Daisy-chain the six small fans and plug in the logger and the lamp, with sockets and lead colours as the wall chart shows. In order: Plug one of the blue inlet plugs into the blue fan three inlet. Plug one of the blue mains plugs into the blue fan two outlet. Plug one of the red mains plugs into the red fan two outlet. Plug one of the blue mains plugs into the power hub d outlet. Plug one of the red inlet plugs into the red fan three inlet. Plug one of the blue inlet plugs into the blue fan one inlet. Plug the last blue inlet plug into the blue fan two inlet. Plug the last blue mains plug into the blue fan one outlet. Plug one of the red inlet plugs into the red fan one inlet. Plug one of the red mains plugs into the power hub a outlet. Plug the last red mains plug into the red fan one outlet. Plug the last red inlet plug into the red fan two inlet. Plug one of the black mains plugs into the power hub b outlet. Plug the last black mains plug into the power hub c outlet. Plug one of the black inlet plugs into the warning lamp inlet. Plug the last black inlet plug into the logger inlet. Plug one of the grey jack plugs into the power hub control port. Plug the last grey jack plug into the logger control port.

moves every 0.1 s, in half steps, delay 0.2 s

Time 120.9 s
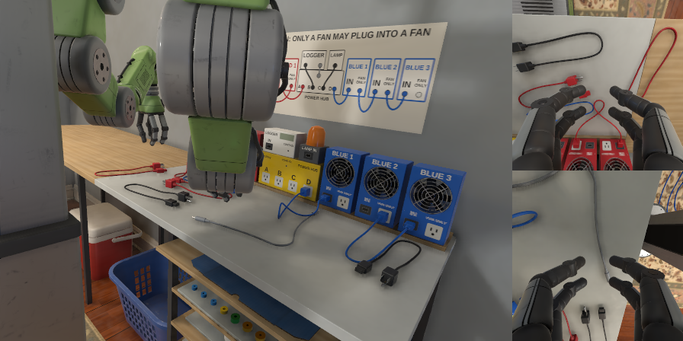C514 R490563428500600500440500420031t519476646i518524646m482524646r482476646e492527355 L416549502505600506424500565034t518525647i518475647m482475647r482525647e416519428

R583482502500562500500t500502500i500498500m500498500r500502500
R586488499502572499500t500504499i500493498m500493498r500507498
R588494498502576499500t500511496i500485495m500485495r500515495
R586500499499576498500t500499501i500502501m500502501r500498501
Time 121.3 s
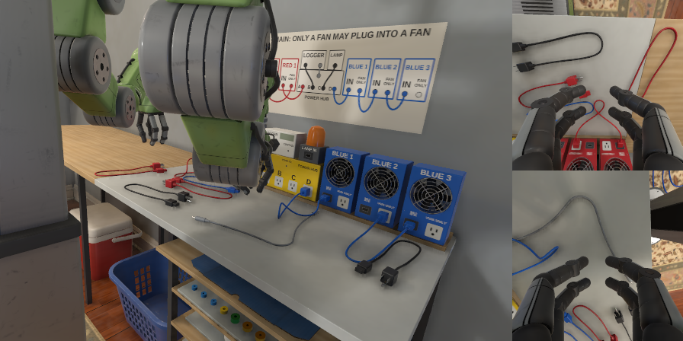C514 R506559429500600500413500451023t519480646i518519646m482519646r482481646e495525357 L416549503505600506424500565034t518525647i518475647m482475647r482525647e416519428

R588502503499576498500
R589510505499574498500
R587518506502568499500
R569534505502552499500
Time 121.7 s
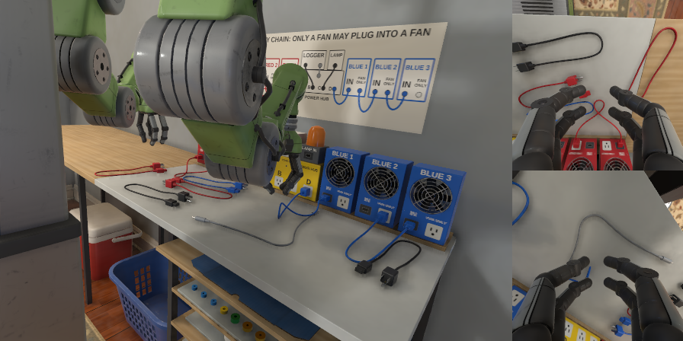C514 R524559429500600500400500504024t519480647i518520646m482520646r482480646e500525362 L416549502505600507424500565034t518525647i518475647m482475647r482525647e416519428

R546544503501536497500
R522542501501520497500
R506530499
R501518497
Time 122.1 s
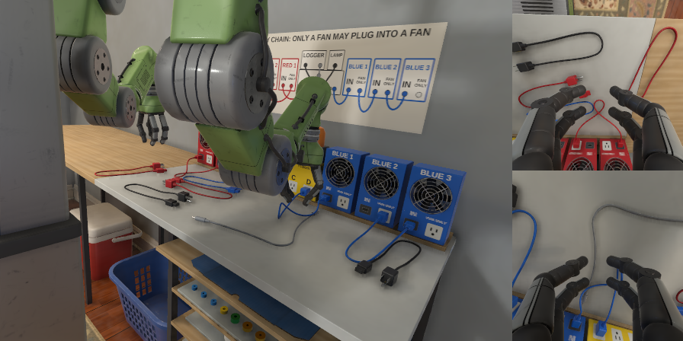C514 R535566431500600500405500532026t519479647i518521647m482521647r482479646e503531365 L416549503505600507424500565034t518525647i518475647m482475647r482525647e416519428

R499510498
hold
R499504498
hold
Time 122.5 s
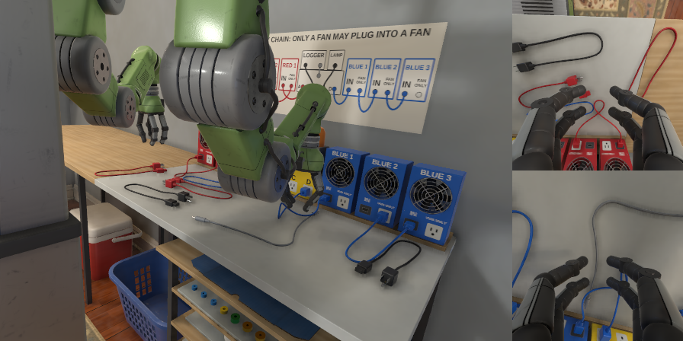C514 R535568431501600500405500532026t519479647i518521647m482521647r482479646e503532365 L416549502505600507424500565034t518525647i518475647m482475647r482525647e416519428

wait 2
R501512497
R501524497
R502538499
R500548500
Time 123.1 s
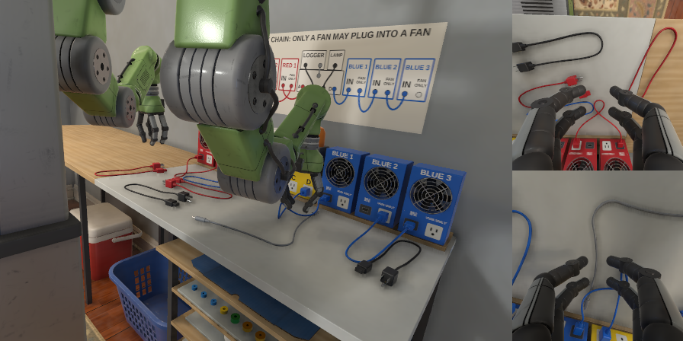C514 R535570430501600500405500532026t519479647i518521647m482521647r482479646e503533364 L416549502505600507424500565034t518525647i518475647m482475647r482525647e416519428

R500552500
R499550498
R501540497
R500530496
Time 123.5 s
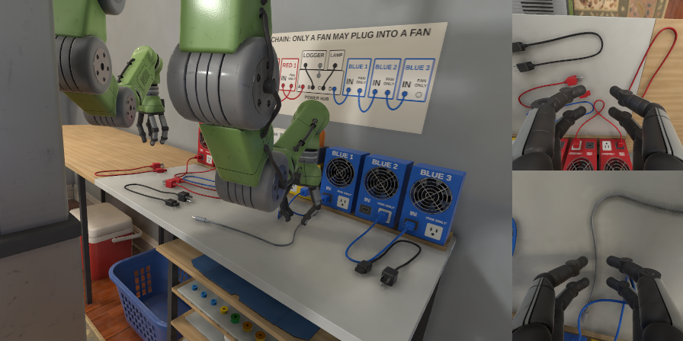C514 R535580431500600500405500532026t519479647i518521647m482521647r482479646e502537363 L416549503505600506424500565034t518525647i518475647m482475647r482525647e416519428

R501518497
hold
hold
hold
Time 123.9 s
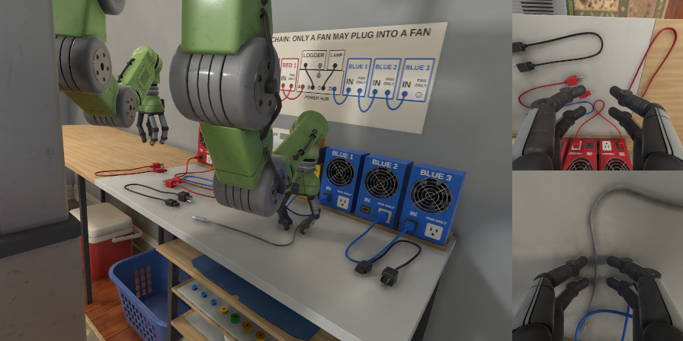C514 R535584431500600500405500532026t519479647i518521647m482521647r482479646e502537362 L416549502505600506424500565034t518525647i518475647m482475647r482525647e416519428

R499502498t500506500i500495500m500495500r500505500
hold
Rt500506500i500495500m500495500r500505500
Rt500506500i500495500m500495500r500505500
Rt500506500i500495500m500495500r500505500
Rt500506500i500495500m500495500r500505500
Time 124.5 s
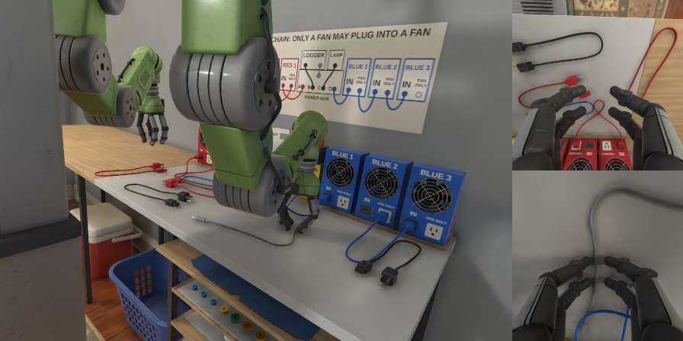C514 R535584431501600500405500532015t519485647i518516647m482516647r482484647e502537362 L416549502505600506424500565034t518525647i518475647m482475647r482525647e416519428

Rt500506500i500495500m500495500r500505500
Rt500506500i500495500m500495500r500505500
Rt500506500i500495500m500495500r500505500
Rt500506500i500495500m500495500r500505500
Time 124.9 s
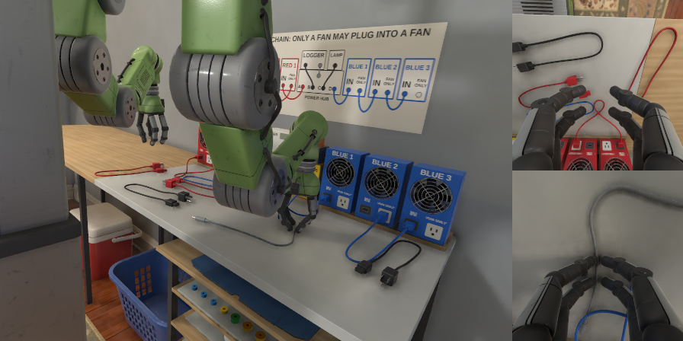C514 R535584431501600500405500532002t519493647i518511647m482511647r482489647e502537362 L416549502505600506424500565034t518525647i518475647m482475647r482525647e416519428

R499502494i500494499m500495500r500505500
R498502485i500493499m500494500r500506500
R498504473i500492498m500493499r500506499
R497502464500498500500t500504498i500491498r500506499
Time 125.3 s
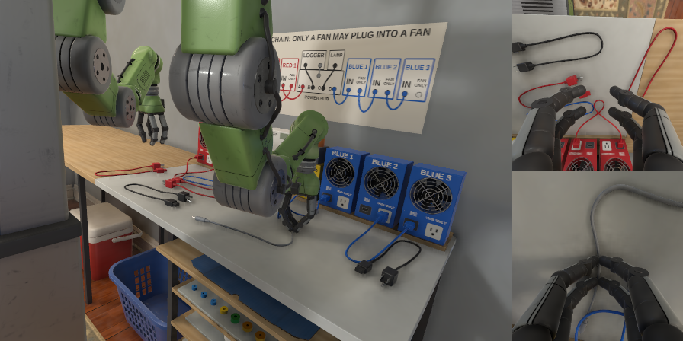C514 R535583430501600500405500532000t519496648i518509648m482507647r482493647e502538361 L416549502505600506424500565034t518525647i518475647m482475647r482525647e416519428

R494502455500492500500t500508496i500490496m500491496r500509496
R493502446500488500500t500513494i500483492m500484492r500516492
R493502441498486501500t500517491i500478487m500478487r500522487
R495502442498486501500m500479488r500521488
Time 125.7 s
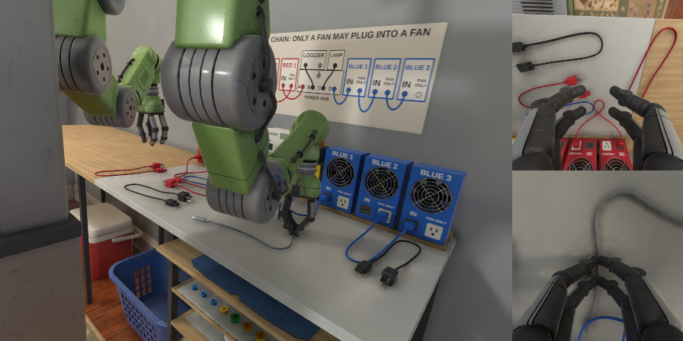C514 R534583423501600500404500529000t519497648i518507649m482505648r482495648e499539354 L416549503505600506424500565034t518525647i518475647m482475647r482525647e416519428

R496502451500488500500t500515492i500478488e483492464
R496502463500492500500
R497502476
hold
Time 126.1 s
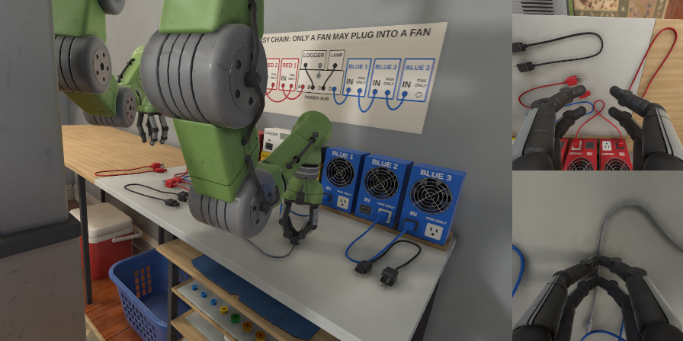C514 R533583412500600501402500520000t519498647i518508648m482505648r482495648e495538346 L416549502505600506424500565034t518525647i518475647m482475647r482525647e416518428

R501504497500498500500
R500504500
hold
B498500500
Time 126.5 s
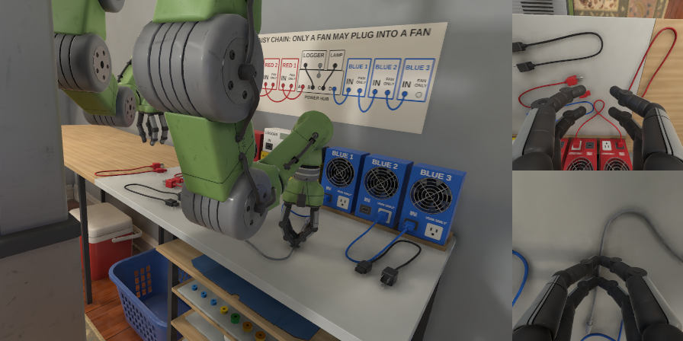C514 R533583410500600500402500518000t519498647i518508648m482505648r482495648e494538345 L416549503505600507424500565034t518525647i518475647m482475647r482525647e416518428

B487500500
B472500500
B458500500
B453500500
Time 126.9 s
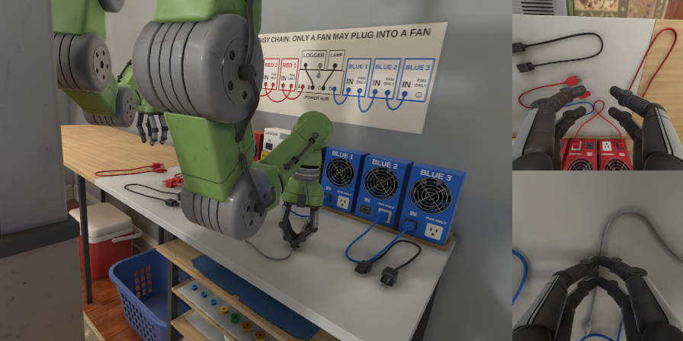C514 R532583409500600500402500518000t519498647i518508648m482505648r482495648e491538341 L415549501505600506424500565034t518525647i518475647m482475647r482525647e413518423

B458499500
B473499500
hold
hold
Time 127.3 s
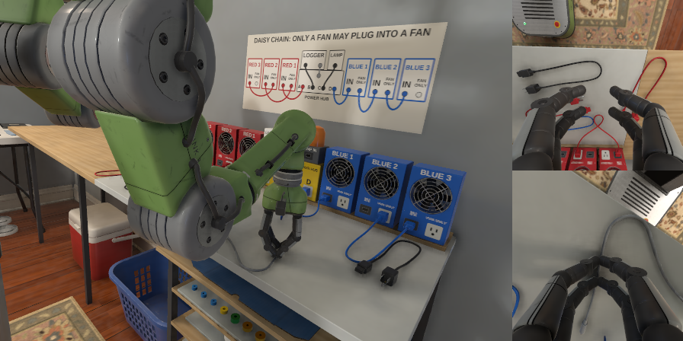C514 R518582393501600501402501518000t519498647i518508648m482505648r482495648e480538329 L401548485506600507424500565034t518525647i518475647m482475647r482525647e402518411

hold
Rt500498499i500497499m500499499r500501499
R494502490t500512494i500482491m500483491r500515492
Rt500516492i500477488m500477488r500520489
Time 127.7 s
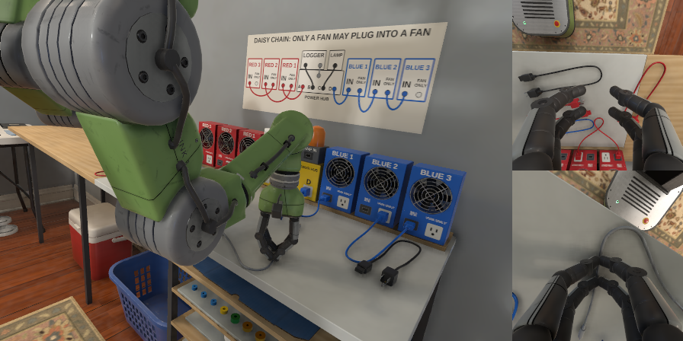C514 R520583395500600500402500518000t519498647i518508648m482506648r482496647e481538329 L404549487505600506424500565034t518525647i518475647m482475647r482525647e403518412

hold
hold
hold
hold
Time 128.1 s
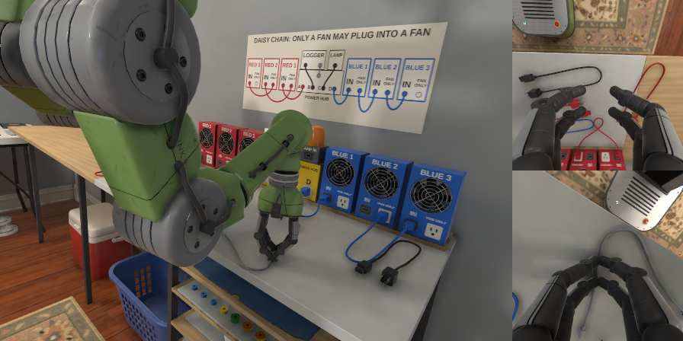C514 R518583393500600500402500518000t519498647i518508648m482506647r482495647e481538329 L402548485505600507424500565034t518525647i518475647m482475647r482525647e402518411

hold
hold
hold
hold
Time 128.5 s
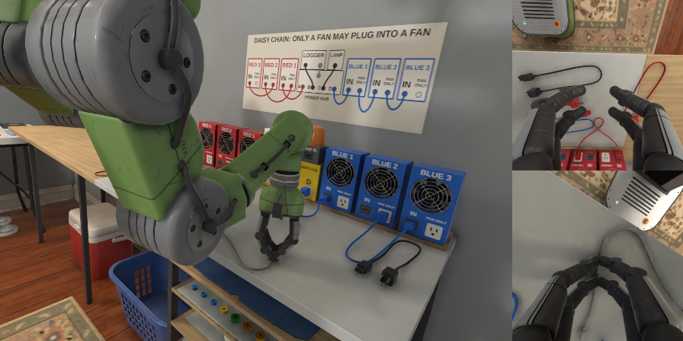C514 R519583394500600500402500518000t519498647i518508648m482506647r482495647e481538329 L403549486505600506424500565034t518525647i518475647m482475647r482525647e402518411

hold
hold
hold
hold
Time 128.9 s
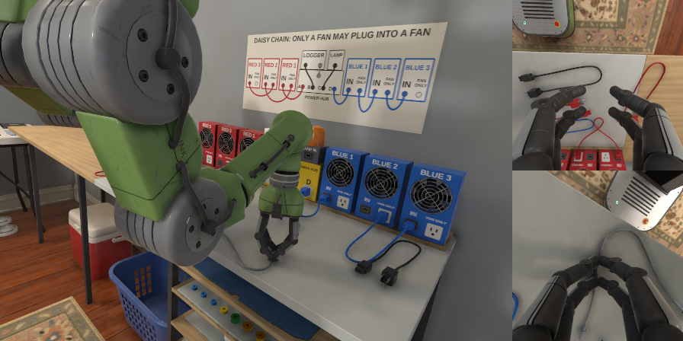C514 R519583394500600500402500518000t519498647i518508648m482506647r482495647e481538329 L402549486505600507424500565034t518525647i518475647m482475647r482525647e402518411

hold
hold
hold
hold
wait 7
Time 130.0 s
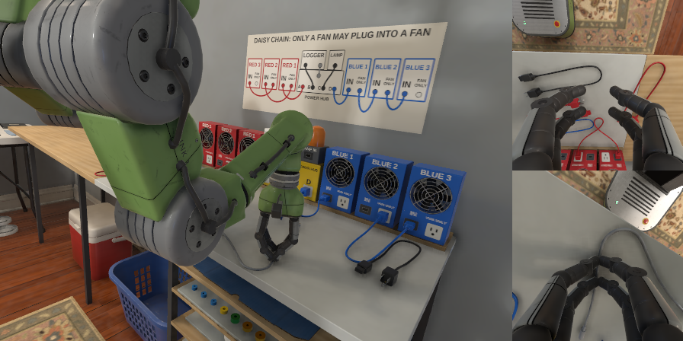C514 R519583394500600500402500518000t519498647i518508648m482506647r482495647e481538329 L402549486505600506424500565034t518525647i518475647m482475647r482525647e402518411

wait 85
Rm500479489r500520490
Rt500508495i500485492m500486492r500513493
Rt500494498i500500497m500501497r500498498
Rt500483500i500511499m500513499r500486500
Rt500483500i500513499m500515500r500484500
hold
hold
hold
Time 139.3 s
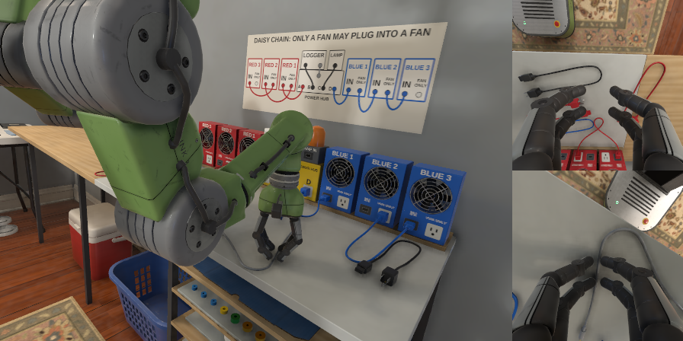C514 R519583394500600500402500518019t519482647i518517646m482517646r482483646e481538329 L402549486505600506424500565034t518525647i518475647m482475647r482525647e402518411

hold
R501496502500502500500
R502488508500504500500
R509486523500508500500
